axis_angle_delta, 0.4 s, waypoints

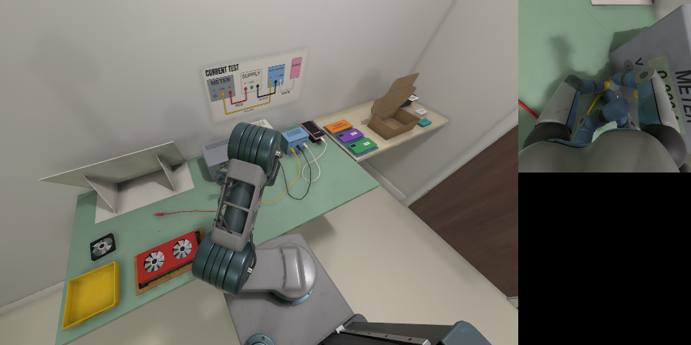R 530 24 17, 59 29 -76, 44 -90 0, 4, tips 0 -13 156, 33 0 158, 0 10 157, 24 0 99. Base. Head -28 51. Camera 7 128 736, 55 -29 -78, -46 -89 0

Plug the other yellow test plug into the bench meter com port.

position: -0.2 0.0 0.0; gripper: 0.0; thumb: 0.0 0.2 -0.1; index: 0.0 0.0 -0.1; middle: 0.0 -0.7 -0.3; ring: 0.0 0.0 0.0
base: 0.0 0.0 0.0
head: 0.1 0.0
